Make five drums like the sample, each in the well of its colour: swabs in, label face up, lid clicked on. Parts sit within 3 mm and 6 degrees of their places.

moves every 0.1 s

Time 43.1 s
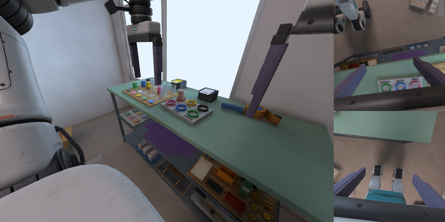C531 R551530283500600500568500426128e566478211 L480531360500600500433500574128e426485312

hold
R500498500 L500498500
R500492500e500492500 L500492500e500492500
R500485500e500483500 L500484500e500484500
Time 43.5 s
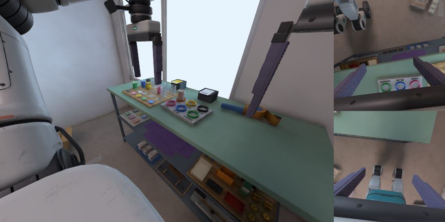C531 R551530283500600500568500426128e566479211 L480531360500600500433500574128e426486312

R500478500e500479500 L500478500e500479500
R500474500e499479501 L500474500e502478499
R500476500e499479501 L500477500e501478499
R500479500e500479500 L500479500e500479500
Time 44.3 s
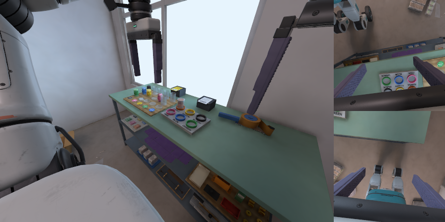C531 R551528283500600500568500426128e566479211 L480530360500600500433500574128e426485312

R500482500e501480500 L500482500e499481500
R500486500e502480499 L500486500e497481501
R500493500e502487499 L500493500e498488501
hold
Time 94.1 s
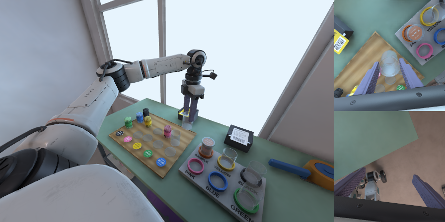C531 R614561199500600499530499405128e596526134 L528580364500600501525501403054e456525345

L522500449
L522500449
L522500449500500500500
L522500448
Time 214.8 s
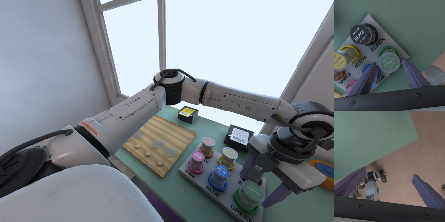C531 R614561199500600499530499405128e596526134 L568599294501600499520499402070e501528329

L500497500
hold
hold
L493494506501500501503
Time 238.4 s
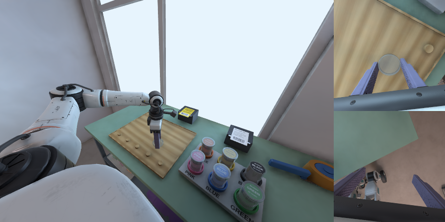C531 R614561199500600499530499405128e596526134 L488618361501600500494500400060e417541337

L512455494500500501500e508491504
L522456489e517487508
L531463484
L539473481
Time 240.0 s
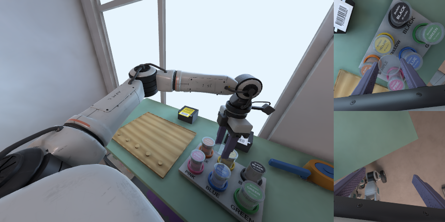C531 R614561199500600499530499405128e595526134 L558594327499600500494500400060e484526339

L547500477
L547500477
L546500478
L538500482
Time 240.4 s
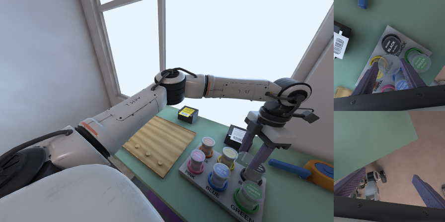C531 R614561199500600499530499405128e595526134 L578594316499600500494499400060e504528327

L528500487
L515500494
hold
hold
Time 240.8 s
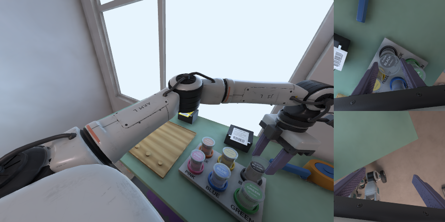C531 R614561199500600499530499405128e595526134 L586594313500600500494500400060e511529320

hold
L501506502
L502513503
L502514503
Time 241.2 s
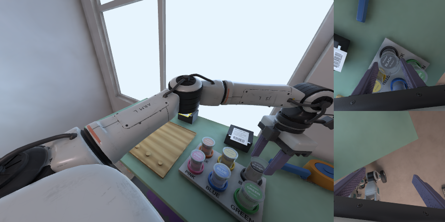C531 R614561199500600500530499405128e596526134 L586597313500600500494500400060e511530321

L501511502
L500510500
L500509500500500500510
L500506500500500500509
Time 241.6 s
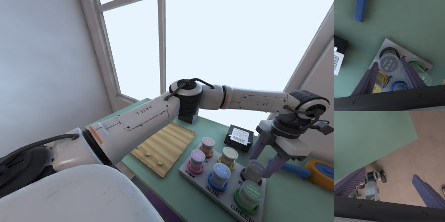C531 R614561199500600500530499405128e596526134 L586601314500600500494500400060e512532321

L500502500
hold
hold
hold
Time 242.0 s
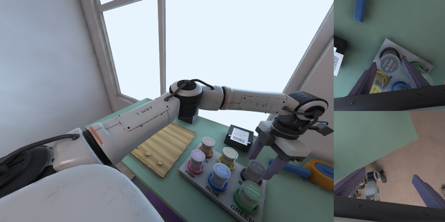C531 R614561199500600499530499405128e595526134 L586602314500600500494500400069e512533321

hold
hold
L499493500
L498487500500500499473
L499489499
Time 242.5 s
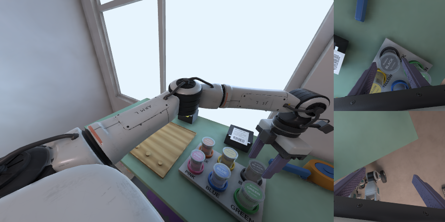C531 R614561199500600500530499405128e595526134 L586599314500600500494500400069e511531321

hold
hold
hold
hold
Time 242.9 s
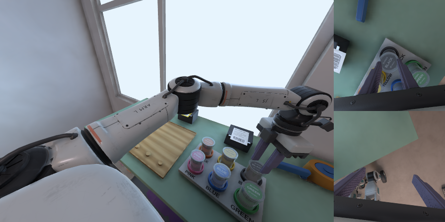C531 R614561199500600499530499405128e595526134 L586598313501600500494500400042e511531321

hold
L500502500
L500503500
L500504501
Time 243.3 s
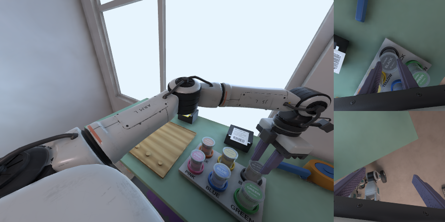C531 R614561199500600499530499405128e595526134 L586599313501600500494500400042e511531322

L500506501
L500509500
L500513500
L500517500
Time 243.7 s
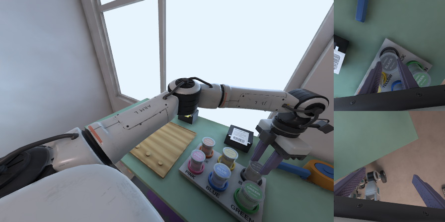C531 R614561199500600500530500405128e596526134 L586600314501600500494500400042e511532322

L499519500
hold
L500519501
hold
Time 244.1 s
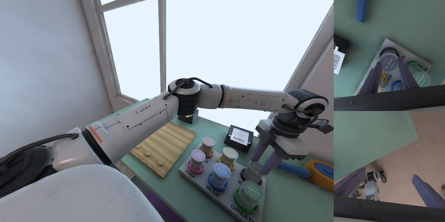C531 R614561199500600500530500405128e596526134 L587600314501600500494500400042e511532322

hold
hold
L499507500
L498496499500500501540
L496484497500500501540
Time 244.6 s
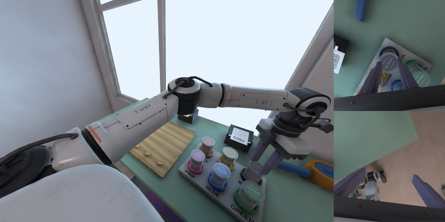C531 R614561198500600499530499405128e595525133 L585598313500600500494500400042e510531321

L494473494500500500540
L487467487500500500540
L481465482500500500540
L482469483500500500537
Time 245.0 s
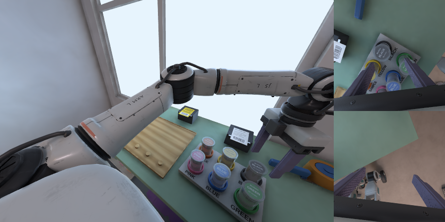C531 R614561199500600499530499405128e595526134 L579584307501600501494501400082e507524324

L486477487
L492488493
L498496498
hold
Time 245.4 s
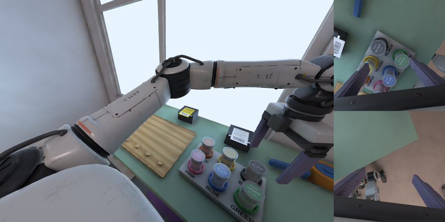C531 R614561199500600499530499405128e596526134 L577579305501600500495500400110e504520325

hold
hold
hold
hold
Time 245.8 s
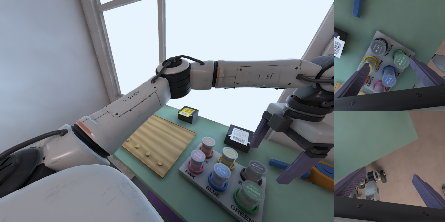C531 R614561199500600499530499405128e595526134 L577580305500600500494500400110e504520324

hold
hold
hold
hold
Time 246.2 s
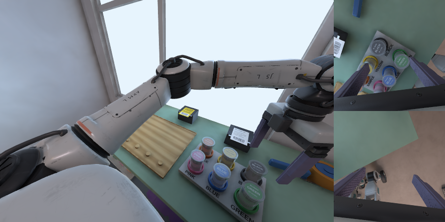C531 R614561199500600499530499405128e595526134 L577580305500600500494500400110e504520324

done
